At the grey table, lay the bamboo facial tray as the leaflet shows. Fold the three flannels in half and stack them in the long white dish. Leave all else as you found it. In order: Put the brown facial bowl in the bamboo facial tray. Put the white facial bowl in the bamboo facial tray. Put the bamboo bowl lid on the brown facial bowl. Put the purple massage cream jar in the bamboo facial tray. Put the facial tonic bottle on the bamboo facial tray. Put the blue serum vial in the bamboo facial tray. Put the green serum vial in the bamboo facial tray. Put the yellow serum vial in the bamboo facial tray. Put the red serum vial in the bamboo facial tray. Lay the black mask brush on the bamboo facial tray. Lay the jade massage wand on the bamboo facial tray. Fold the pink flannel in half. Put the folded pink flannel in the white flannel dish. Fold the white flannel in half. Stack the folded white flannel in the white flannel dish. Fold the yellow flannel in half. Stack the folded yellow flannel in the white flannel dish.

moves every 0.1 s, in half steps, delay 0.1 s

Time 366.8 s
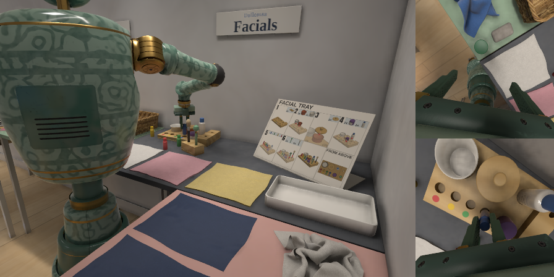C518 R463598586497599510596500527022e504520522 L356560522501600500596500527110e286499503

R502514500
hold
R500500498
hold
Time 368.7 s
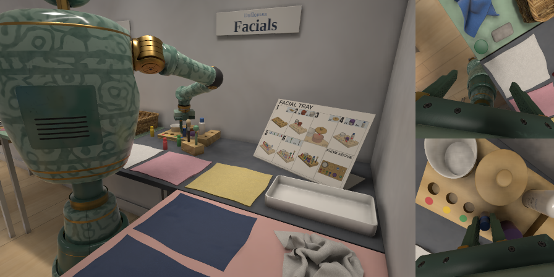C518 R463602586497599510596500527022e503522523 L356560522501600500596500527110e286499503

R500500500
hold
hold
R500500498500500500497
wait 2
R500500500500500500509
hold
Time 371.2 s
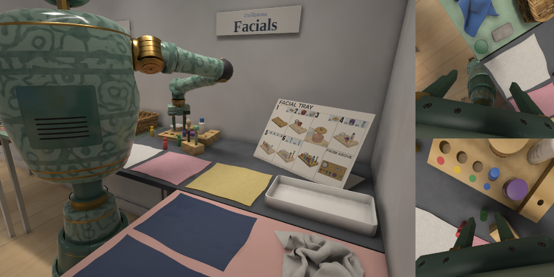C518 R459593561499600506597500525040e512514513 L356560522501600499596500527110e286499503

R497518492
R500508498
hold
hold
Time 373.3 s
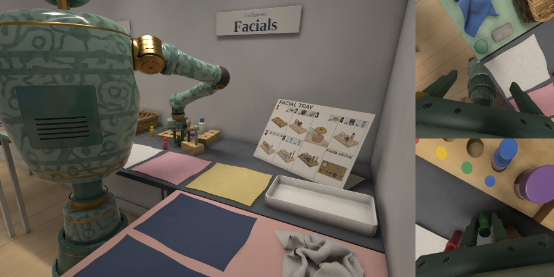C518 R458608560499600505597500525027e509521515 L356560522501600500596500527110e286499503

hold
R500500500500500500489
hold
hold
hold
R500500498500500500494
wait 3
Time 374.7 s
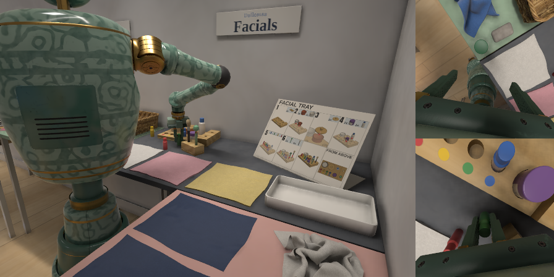C518 R458605560499600505597500525021e510519515 L356560522501600499596500527110e286499503

R498466502
R497460504
R495454507
R490456515500498500500
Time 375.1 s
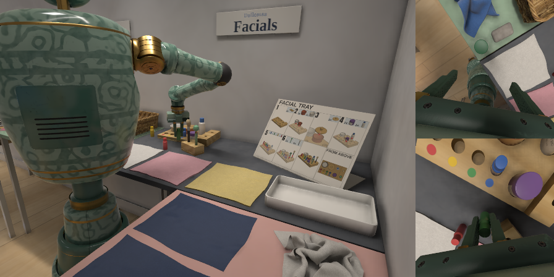C518 R458597561499600505597500525021e511516514 L356560522501600499596500527110e286499503

R485462524
R479472531500498500500
R480478539500496500500
R483486544500496500500
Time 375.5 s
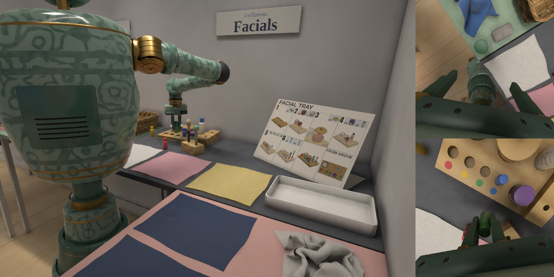C518 R454590568498600505596500527021e508516519 L356560522501600500596500527110e286499503

R487490546500496500500e475502529
R491494545
R494496547502498500500
R498500549502496500500
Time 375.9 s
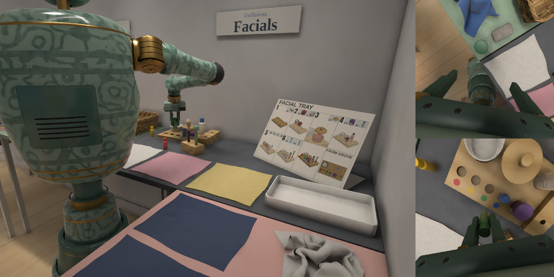C518 R452589579498600504596500529021e502518525 L356560522501600500596500527110e286499503

R504504550
R509512545500498500500
R512518537502496500500
R511526523502498500500
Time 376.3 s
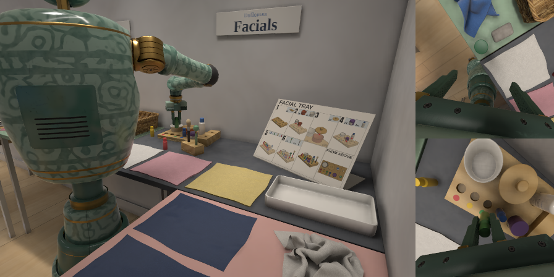C518 R453591589498600504595500532021e497520529 L356560522501600500596500527110e286499503

R507530511
R504526503
R500522500
R500514500
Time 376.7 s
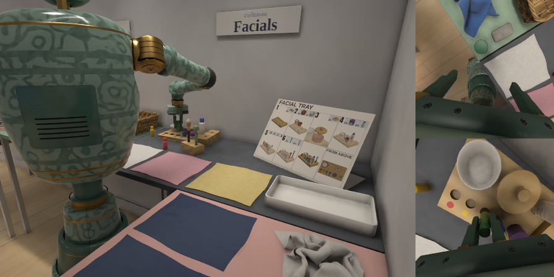C518 R454598590498600505595500532021e495523530 L356560522501600500596500527110e286499503

R500506500
R500502498
hold
hold
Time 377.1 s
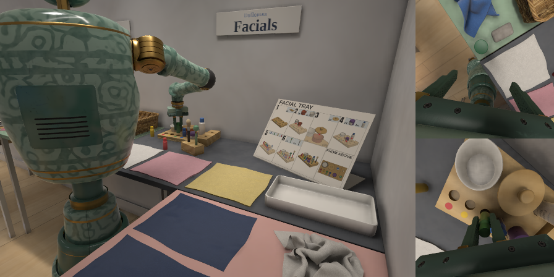C518 R454599590498600505595500532021e495524530 L356560522501600500596500527110e286499503

hold
R502504500
R502508500
R500510498
R500510498
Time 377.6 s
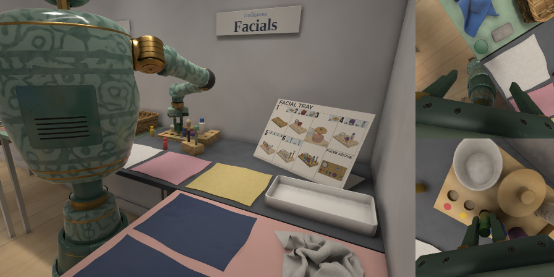C518 R454600590498600505595500532021e494524530 L356560522501600500596500527110e286499503

R500510498
R500508500
R500506500
R500504498
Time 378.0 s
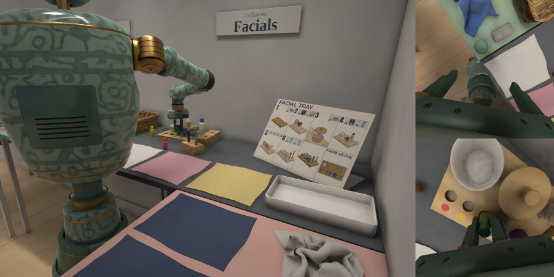C518 R454602590498600505595500532021e494525530 L356560522501600500596500527110e286499503

R500504498
R500506500
R500506500
R500508498
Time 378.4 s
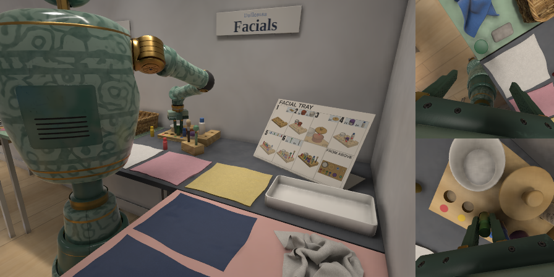C518 R454604590498600505595500532021e493526530 L356560522501600500596500527110e286499503

R500508498
R500506500
R500504500
hold
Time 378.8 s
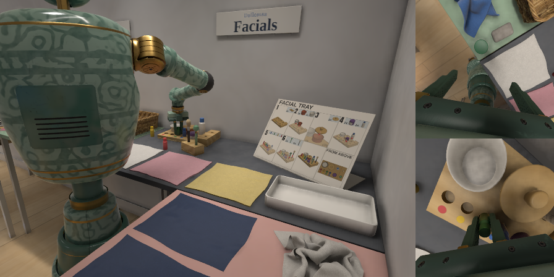C518 R454606590498600505595500532021e493527530 L356560522501600500596500527110e286499503

R500502498
hold
R500498500
hold
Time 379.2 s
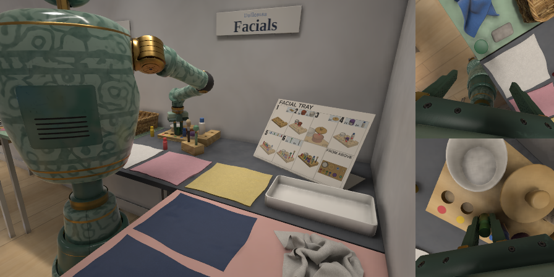C518 R454606590498600505595500532021e493527530 L356560522501600500596500527110e286499503

hold
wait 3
R500500498500500500510
hold
hold
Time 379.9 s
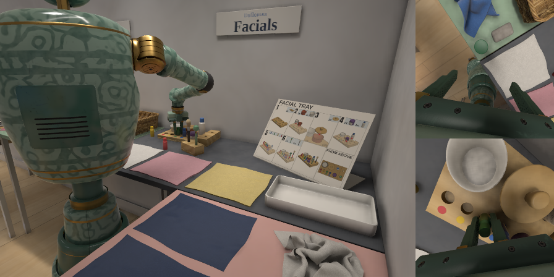C518 R454606590498600505595500532031e493527530 L356560522501600500596500527110e286499503

hold
R500492500
R500482500
R500468500
R498454498
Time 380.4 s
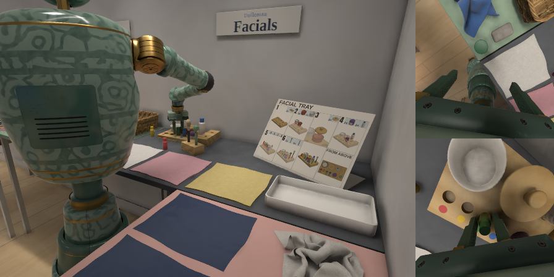C518 R454603590498600505595500532031e494525529 L356560522501600499596500527110e286499503

R488438501500502500500
R477432507500504500500
R457444513502514500500
R438462518504526500504
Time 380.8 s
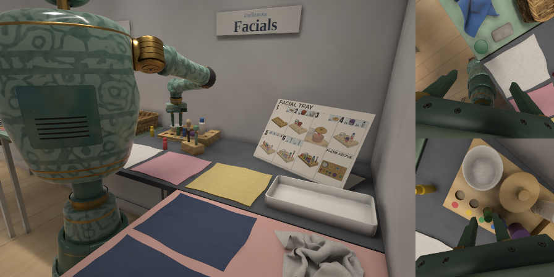C518 R450590591498600506596500529031e494520532 L356560522501600500596500527110e286499503

R428480521506530499500
R424492523506528501503
R422500523504526502500
R422508523504524500500
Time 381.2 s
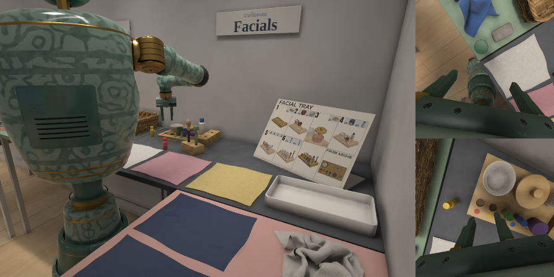C518 R434586596500600509600500508039e482521539 L356560522501600500596500527110e286499503

R424516523504520500500
R428522521504518502500
R443526515
R463530508502502500500
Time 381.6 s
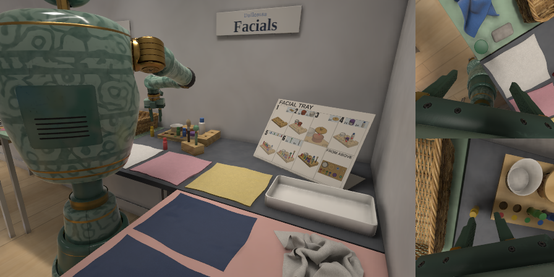C518 R418590601501599511600500492039e467525543 L356560522501600500596500527110e286499503

R480526504
R494518503
R500508500
hold
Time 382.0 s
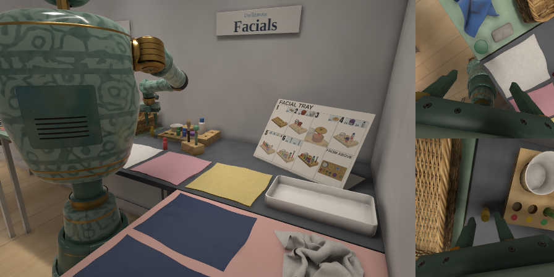C518 R414595602501599512600499492039e463527544 L356560522501600500596500527110e286499503

hold
R500500500500498500500
R500502500500494500500
R500506498500488500500
